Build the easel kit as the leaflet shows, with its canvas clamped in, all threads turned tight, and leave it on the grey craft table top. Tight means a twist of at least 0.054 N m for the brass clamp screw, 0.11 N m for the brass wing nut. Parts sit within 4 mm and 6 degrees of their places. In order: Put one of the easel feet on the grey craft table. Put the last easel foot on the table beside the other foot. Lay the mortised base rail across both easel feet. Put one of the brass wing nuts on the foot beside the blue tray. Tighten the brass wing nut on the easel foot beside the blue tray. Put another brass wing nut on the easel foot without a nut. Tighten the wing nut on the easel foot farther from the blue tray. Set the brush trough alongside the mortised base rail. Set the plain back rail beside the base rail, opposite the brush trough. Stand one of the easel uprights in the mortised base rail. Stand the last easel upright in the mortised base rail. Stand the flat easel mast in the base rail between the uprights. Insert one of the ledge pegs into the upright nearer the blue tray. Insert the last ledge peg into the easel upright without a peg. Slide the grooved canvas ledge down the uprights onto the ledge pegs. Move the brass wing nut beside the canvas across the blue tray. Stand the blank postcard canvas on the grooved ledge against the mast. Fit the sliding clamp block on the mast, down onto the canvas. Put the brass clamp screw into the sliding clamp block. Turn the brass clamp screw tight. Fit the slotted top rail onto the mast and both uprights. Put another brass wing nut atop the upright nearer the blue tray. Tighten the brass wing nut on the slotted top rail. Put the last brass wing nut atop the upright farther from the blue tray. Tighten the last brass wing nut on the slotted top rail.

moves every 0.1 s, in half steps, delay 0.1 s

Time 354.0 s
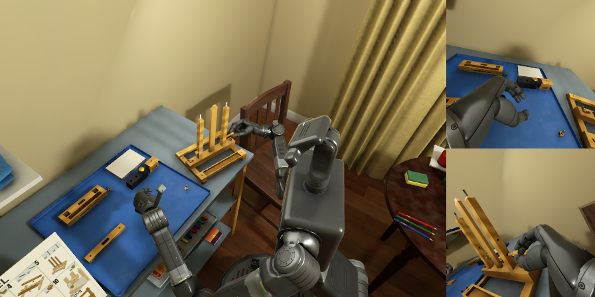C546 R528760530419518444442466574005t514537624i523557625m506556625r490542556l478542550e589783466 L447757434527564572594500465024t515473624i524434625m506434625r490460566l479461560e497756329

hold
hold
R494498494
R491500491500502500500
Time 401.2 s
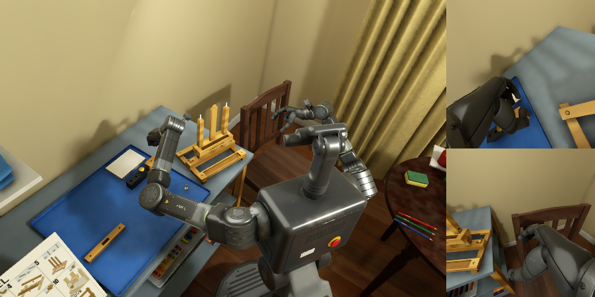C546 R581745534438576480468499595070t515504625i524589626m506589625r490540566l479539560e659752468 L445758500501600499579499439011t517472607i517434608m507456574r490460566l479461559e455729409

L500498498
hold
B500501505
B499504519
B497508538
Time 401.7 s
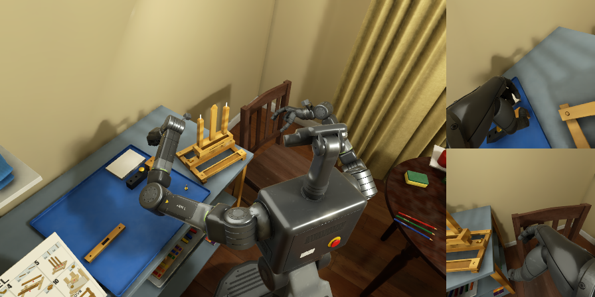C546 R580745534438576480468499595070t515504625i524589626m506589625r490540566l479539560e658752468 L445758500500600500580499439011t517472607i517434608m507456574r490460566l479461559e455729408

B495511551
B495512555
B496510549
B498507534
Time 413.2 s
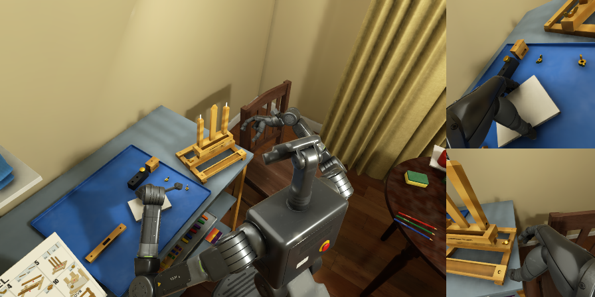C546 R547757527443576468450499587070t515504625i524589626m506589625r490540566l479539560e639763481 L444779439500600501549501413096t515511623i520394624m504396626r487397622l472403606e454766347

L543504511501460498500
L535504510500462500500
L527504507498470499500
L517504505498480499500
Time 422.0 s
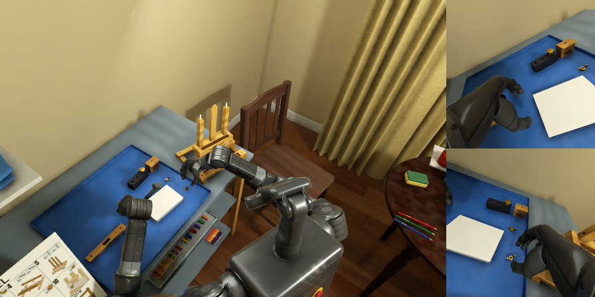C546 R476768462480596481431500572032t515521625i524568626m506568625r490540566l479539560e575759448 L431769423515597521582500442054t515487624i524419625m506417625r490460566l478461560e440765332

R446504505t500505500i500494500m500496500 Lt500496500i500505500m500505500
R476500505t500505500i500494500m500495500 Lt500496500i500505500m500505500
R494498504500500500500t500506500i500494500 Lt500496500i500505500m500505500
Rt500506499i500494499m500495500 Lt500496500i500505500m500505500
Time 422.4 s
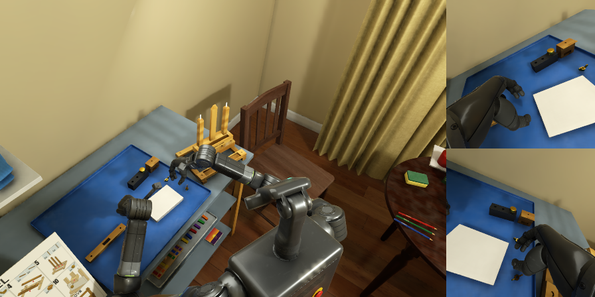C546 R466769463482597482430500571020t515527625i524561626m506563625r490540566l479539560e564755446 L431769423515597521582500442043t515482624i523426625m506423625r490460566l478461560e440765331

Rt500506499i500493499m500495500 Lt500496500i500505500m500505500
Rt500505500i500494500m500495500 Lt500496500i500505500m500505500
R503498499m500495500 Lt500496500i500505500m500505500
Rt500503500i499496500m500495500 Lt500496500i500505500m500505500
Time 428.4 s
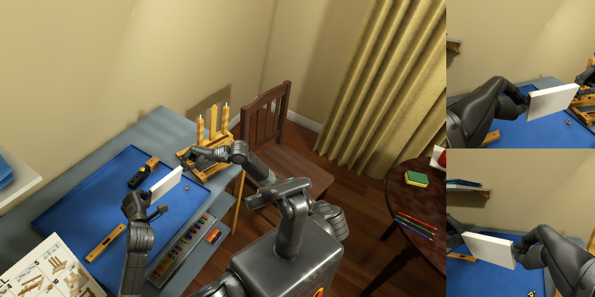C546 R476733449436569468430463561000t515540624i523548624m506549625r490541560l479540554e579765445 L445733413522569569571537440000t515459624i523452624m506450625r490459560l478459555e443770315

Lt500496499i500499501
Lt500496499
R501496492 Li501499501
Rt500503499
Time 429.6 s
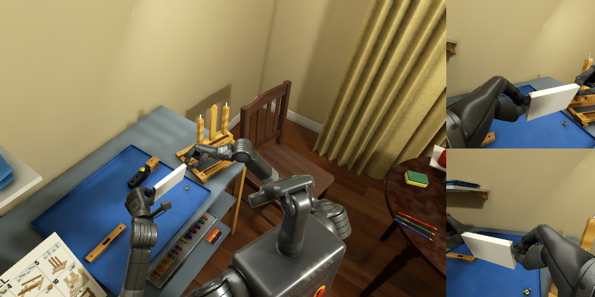C546 R479733452435569468430463561000t515540624i523548624m506549625r490541560l479540554e582765447 L448733417523569569570537439000t514460624i523453624m506451625r490459560l478459555e445770319

B501490494
B502490494
B502490494
B501490494
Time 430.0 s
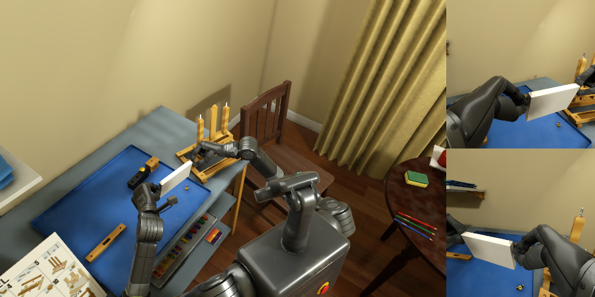C546 R485733457434569469432463563000t515540624i523548624m506549625r490541560l479540554e587765449 L453732422524569568569537438000t514460624i523452624m506451625r490459560l478459555e447770323

Lt500497499 B501491494
B501492495
B501492496
B501493496
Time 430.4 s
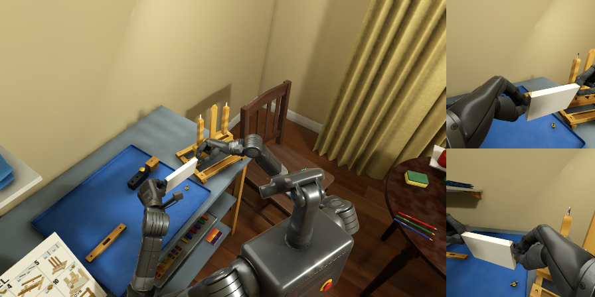C546 R490733460434569471433463564000t515540624i523548624m506549625r490541560l479540554e592765452 L457732426525569568568537437000t514460624i523452624m506451625r490459560l478459555e450770328

B501495497
B500497498
hold
B500499499
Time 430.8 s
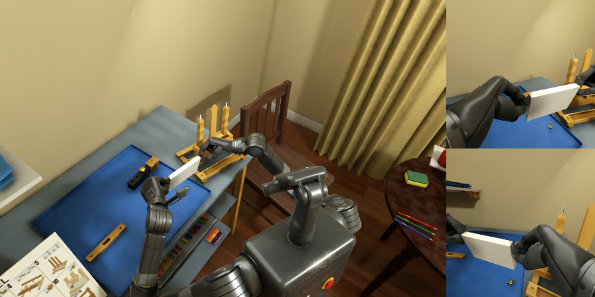C546 R492733462434569471433463564000t515540624i523548624m506549625r490541560l479540554e595765453 L459733428526569568568537436000t514460624i523452624m506451625r490459560l478459555e452770330

B501498499
B501497498
R499498496 B501495497
Rt500503498 B501494496
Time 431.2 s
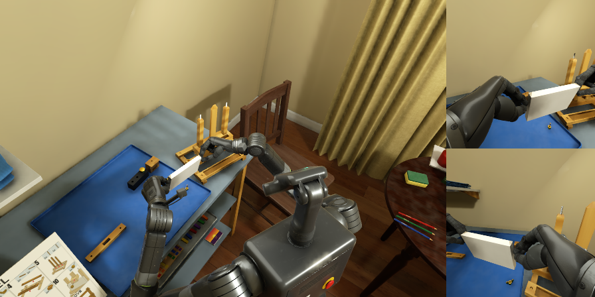C546 R493733463434569471433463565000t515540624i523548624m506549625r490541560l479540554e596765453 L460733429526569567567537436000t514460624i523453624m506451625r490459560l478459555e452770331

B501492495
B501491495
Rt500503499 B501490494
B501490494
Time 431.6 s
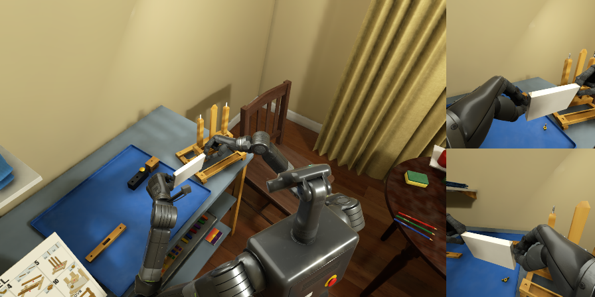C546 R497733466433569472434463566000t514539623i523547624m506549625r490541560l479540554e600765455 L464733433527569567566537435000t514460624i523452624m506451625r490459560l478459555e455770335

Ri501503501 B501490494
B501490494
B502490494
B502491494
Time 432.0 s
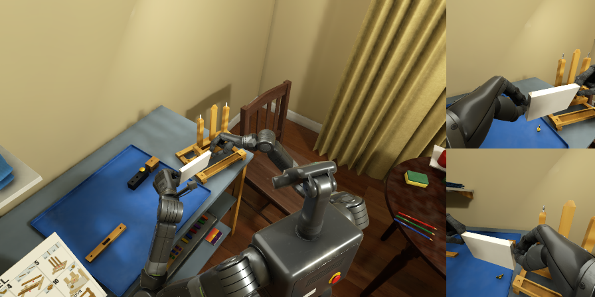C546 R503733470433569474436463567000t514539623i523547624m506549625r490541560l479540554e605765457 L469733437528569567565537434000t514460624i523452624m506451625r490459560l478459555e458770340

B501492495
B501493496
B501494497
B501495497
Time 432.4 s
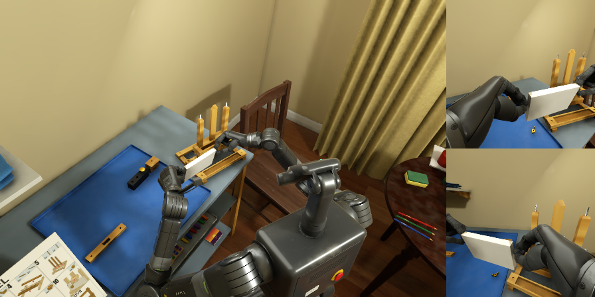C546 R507733474432569474436463568000t514539623i523547624m506549625r490541560l479540554e610765459 L473732441529569566564537433000t514460624i523452624m506451625r490459560l478459555e460770344

hold
B500498499
hold
B500498499
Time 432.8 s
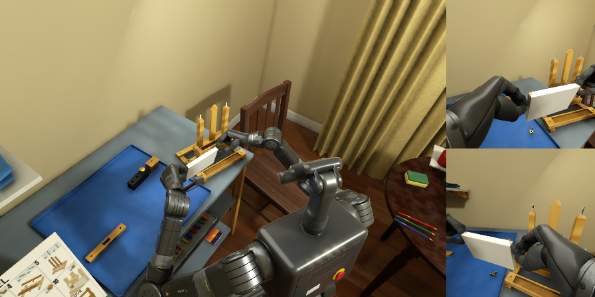C546 R509733475432569475437463568000t514539623i523547624m506549625r490541560l479540554e611765460 L475733442529569566564537433000t514460624i523452624m506451625r490459560l478459555e462770345

B500497498
B501495496
B501493496
B501491495
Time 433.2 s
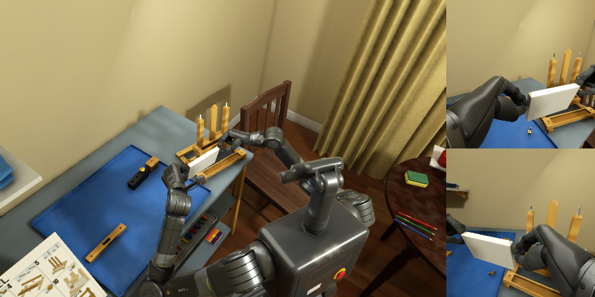C546 R511733476432569475437463568000t514539623i523547624m506549625r490541560l479540554e613765460 L476733444530569566563537432000t514460624i523452624m506451625r490459560l478459555e463770347

B501491495
B502490494
B502490494
B501490494
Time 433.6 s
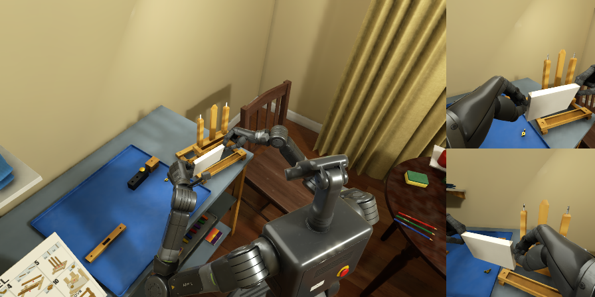C546 R516733480432569476438463569000t514539623i523547624m506549625r490541560l479540554e618765462 L481733448531569565562537431000t514460624i523452624m506451625r490459560l478459555e466770351

B501490494
B501490494
B501491494
B501492495
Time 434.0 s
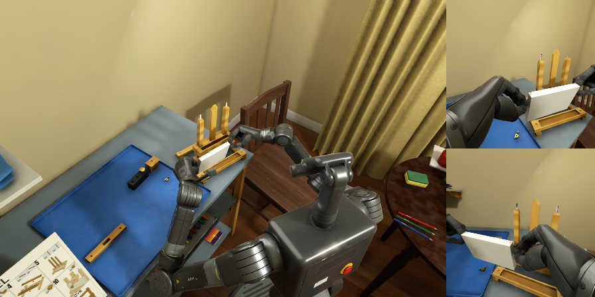C546 R522733483431569478440463571000t514539623i523547624m506549625r490541560l479540554e623765464 L487732452532569565561537430000t514460624i523452624m506451625r490459560l478459555e469770356

B501493496
B501494497
B501496497
B501497498
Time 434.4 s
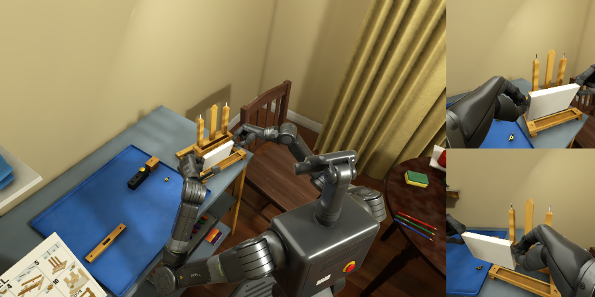C546 R526733486431569478441463571000t514539623i523547624m506549625r490541560l479540554e627765465 L490733455533569564560537429000t514460624i523452624m506451625r490459560l478459555e472770359

hold
B500498499
B500496497
B501493496
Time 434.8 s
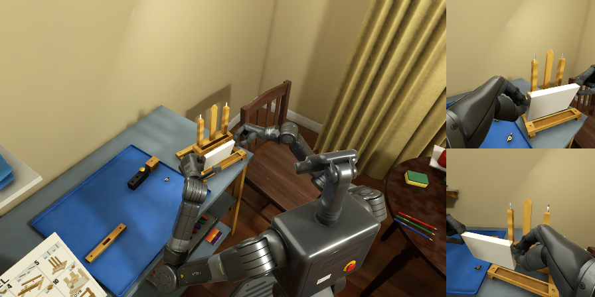C546 R527733486431569479441463572000t514539623i523547624m506549625r490541560l479540554e628765465 L491733456533569564560537429000t514460624i523452624m506451625r490459560l478459555e472770360

B501493496
B501495498
hold
hold
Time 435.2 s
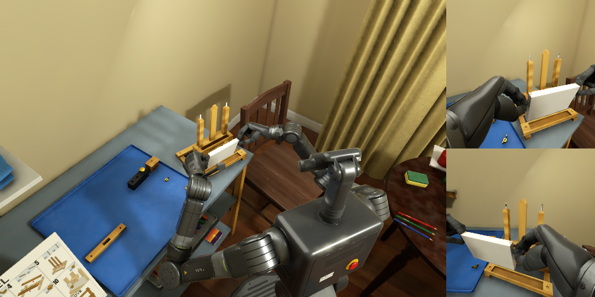C546 R531733489431569479442463572000t514539623i523548624m506549625r490541560l479540554e632765466 L494732459534569564559537428000t514460624i523452624m506451625r490459560l478459555e474770363

Ri501502501
hold
hold
hold
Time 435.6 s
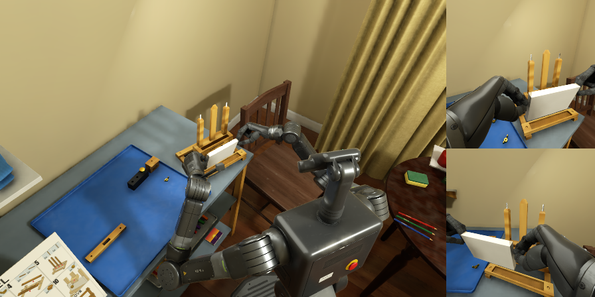C546 R530733488431569479441463572000t514539623i523547624m506549625r490541560l479540554e631765466 L494733458534569564559537429000t514460624i523452624m506451625r490459560l478459555e474770362

R496496499 L510496510
R495494505i501503501 L512494519
R496490518 L513492532
R498490526 L516492540
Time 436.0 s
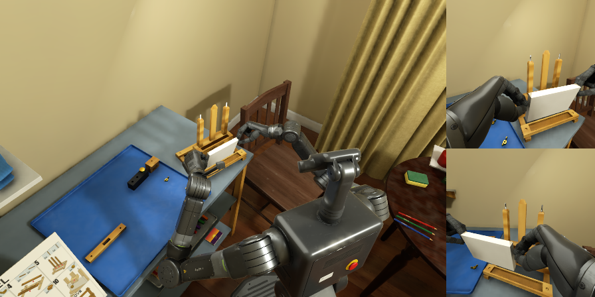C546 R530732490431569480441463572000t514539623i523546623m506549625r490541560l479540554e631765467 L494732460533569564559537429000t514461624i523454624m506451625r490459560l478459555e474769364

R500488535500498502500 L516490547
R500488537 L516488549502504500500
R500486537t501503499 L515486551
R498488536 L516488549i502495502
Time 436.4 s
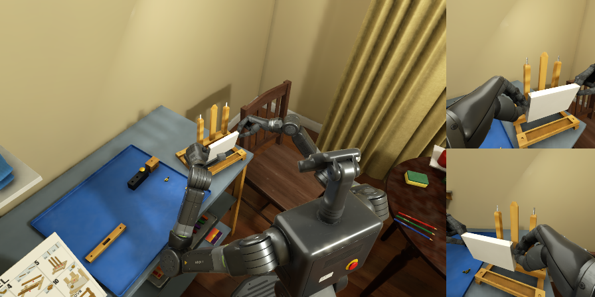C546 R531730499431569479441463572000t514539623i523546623m506549625r490541560l479540554e631762469 L495730469534569564559538428000t514461624i523454624m506451625r490459560l478459555e475768372

R498486536t500503499i502505502 L516488549
R498488536 L513488550t500497499
R492488535 L510490549
R484492533 L502492546
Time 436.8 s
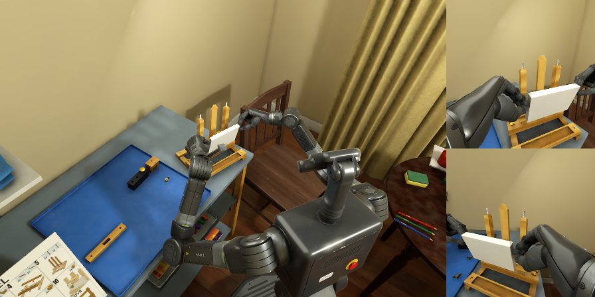C546 R532729508431569479441463572000t514538623i523546623m506549625r490541560l479540554e631758471 L496728478534569564558538428000t514461624i523454624m506451625r490459560l478459555e477766381

R475494529 L493494541
R470498524 L488498536
R474498515 L492500529
R480498506t500503499 L498498520
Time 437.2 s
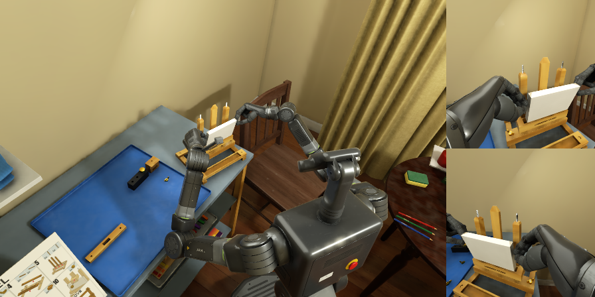C546 R529728515431569479441463572000t514538623i523546623m506549625r490541560l479540554e627754473 L493728485534569564558538428000t514461624i523454624m506451625r490459560l478459555e477764386

R486498497 L506498511
L509496506
R492496490
hold
hold
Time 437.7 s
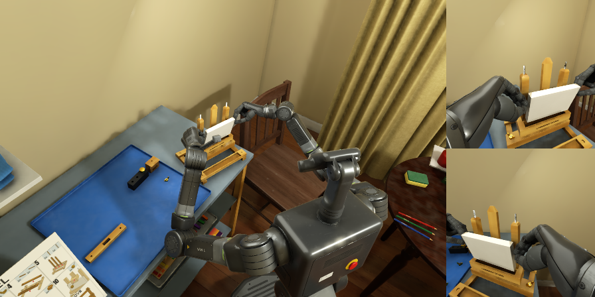C546 R527728517431569479441463572000t514538623i523546623m506549625r490541560l479540554e625753473 L491728488534569564558538428000t513461624i523454624m506451625r490459560l478459555e477763387

hold
R488494489506498501500t500502499 L508498502504500499500
R484490488510496500500 L504500499509500498500
R484490488510496500500i502506502 L502504498511500498500t500498499
R487494487506498499500 L504506499508500500500
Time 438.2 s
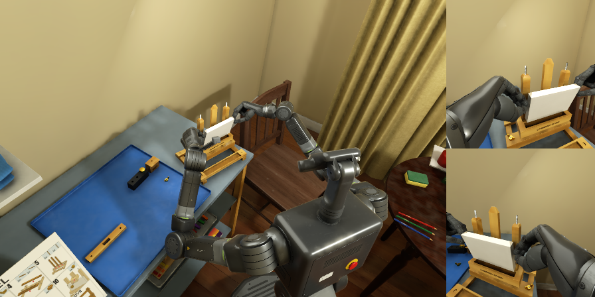C546 R526727517431570482441460570000t514538623i523546623m506549625r490541560l479540554e625752473 L490728487534567566559540430000t513461624i523454624m506451625r490459560l478459555e478764386

R488504489 L508508502
R492510490502498500500 L510512502t500497499
R492516490 L509514504
R494514490 L510514502
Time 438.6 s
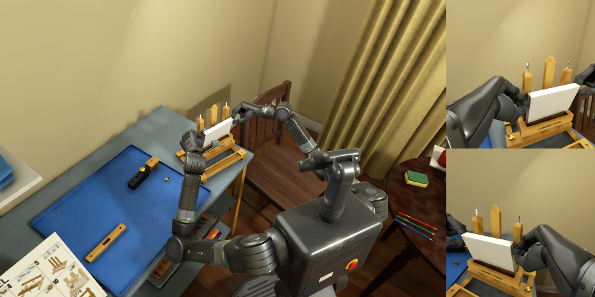C546 R525729517431571483441458569000t514538623i523546623m506549625r490541560l479540554e624752473 L489731487534565568560541431000t513461624i523454624m506451625r490459560l478459555e479767384

R494508490
L512500503
hold
Rt500503499
hold
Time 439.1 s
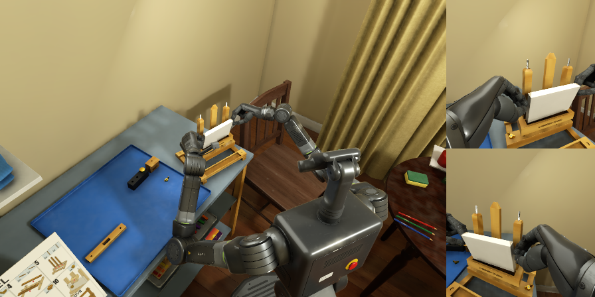C546 R525730517431571483440458569000t514538623i523546623m506549625r490541560l479540554e625754473 L489733487533565568560541431000t513461624i523454624m506451625r490459560l478459555e479768383

R492500488 L510498502
R492502488 L509500504
R492504488498498502500
R492504488 L510502502
R494502489 L512502501i503494502
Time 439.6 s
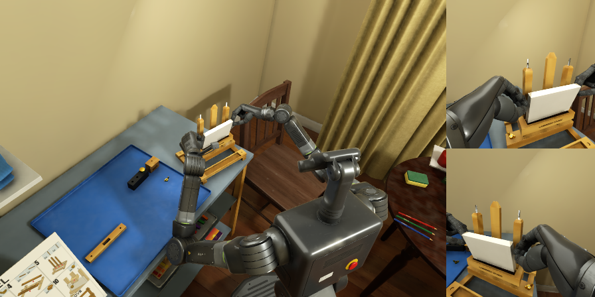C546 R525731517431570483441458569000t514538623i523546623m506549625r490541560l479540554e625754473 L489733488533565568560541431000t513461624i523454624m506451625r490459560l478459555e479768383

R495500487498500500500 L515500499498502498500
R497498485 L515496499
R495498487498498500500 Li502494502
hold
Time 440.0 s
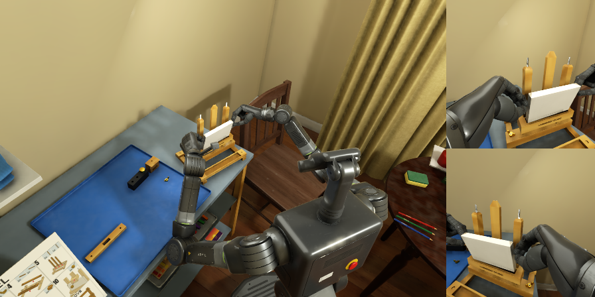C546 R525732517431570483441459570000t514538623i523546623m506549625r490541560l479540554e625754472 L489734487534566567560540431000t513461624i523454623m506451625r490459560l478459555e479768382

hold
hold
R494498490497500497500 L510498502497502497500
R492498490493500494500 L509498504493502492500
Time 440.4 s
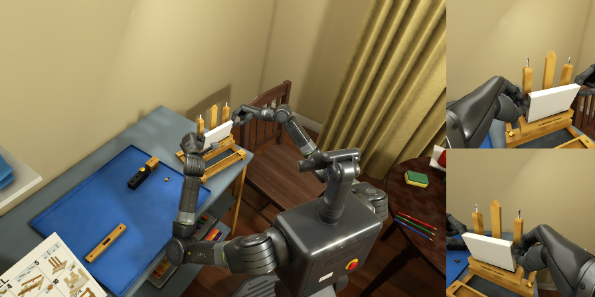C546 R525732517431571482441460570000t514538623i523546623m506549625r490541560l479540554e625754472 L490734487534566567560540431000t513461624i523454623m506451625r490459560l478459555e479768382

R492498492490500492500 L509496506492502492500
R491498494490498492500 L509496506492502492500
R491496494490498492500 L507496506492502492500
R489498493489498493500 L507496506490502492500
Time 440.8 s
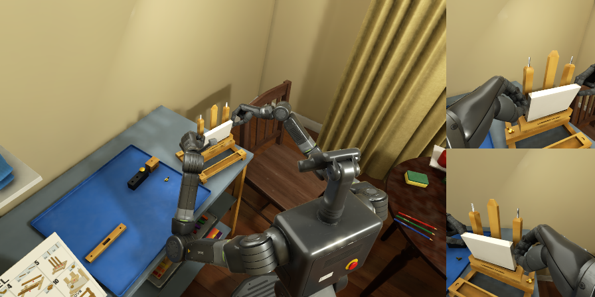C546 R525732517435573478439468572000t514538623i523546623m506549625r490541560l479540554e624751474 L489734487538568563561533428000t513461624i523453623m506451625r490459560l478459555e479767384

R489496493491500494500 L507496508490502492500
R491498494492500492500 L507498508492502492500
R491500494492498492500 L508500508492502492500
R489502495491498494500i502505502 L507502508493502492500
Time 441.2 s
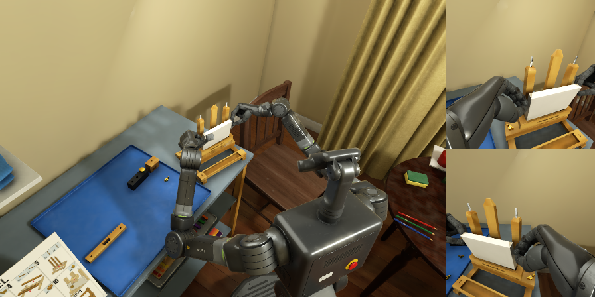C546 R525732518439575474438476574000t514538623i523546623m506549625r490541560l479540554e622748475 L488734488542570558563524426000t513461624i523453623m506451625r490459560l478459555e478764387

R489504495493498496500 L507502508495502495500
R491504494495500497500 L509502506495502497500
L511500505i502495502
R494500490
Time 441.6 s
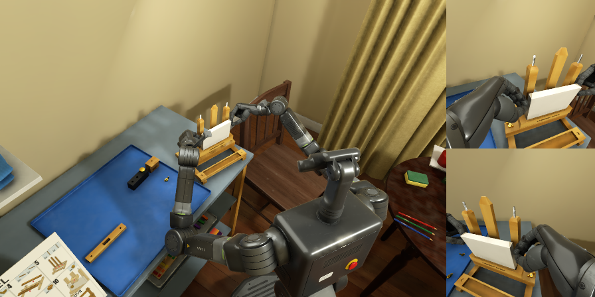C546 R524733518442576470437481576000t514538623i523546623m506549625r490541560l479540554e620746475 L488735489544571555563519425000t513461624i523454623m506451625r490459560l478459555e478763388

hold
hold
hold
R493504492496498501500 L509500506498502498500t500497499
R493508494494498501500 L510504508495502497500
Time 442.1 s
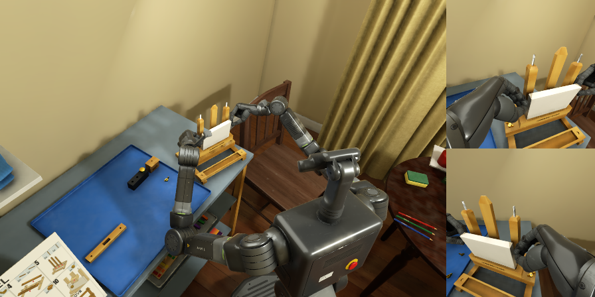C546 R524733519442576470437482576000t514538623i523546623m506549625r490541560l479540554e620746475 L488735489544571555563519425000t513461624i523454623m506451625r490459560l478459555e478763389

R493512496492498500500 L510506508494502499500
R495512497494498501500 L513504507494500501500
R495514495494498501500 L513504507
R495512493 L511506507496502499500
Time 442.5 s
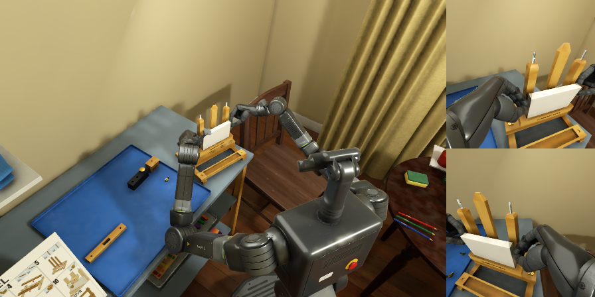C546 R524736520442574466437485576000t514538623i523546623m506549625r490541560l479540554e619746475 L488737490545573552563515424000t513461624i523454623m506451625r490459560l478459555e478762390

R493510492 L511510505
R492508492498498500500 L511508505
L512506503
R494500490
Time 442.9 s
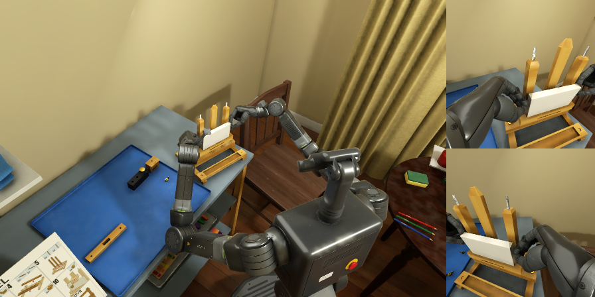C546 R524739520442574465437487576000t514538623i523546622m506549625r490541560l479540554e619747475 L488739490545574550563513424000t513461624i523454623m506451625r490459560l478459555e478762390

L512500503
R494500490
hold
L510500502
R497500493 L508500500
R503500497 L503500497
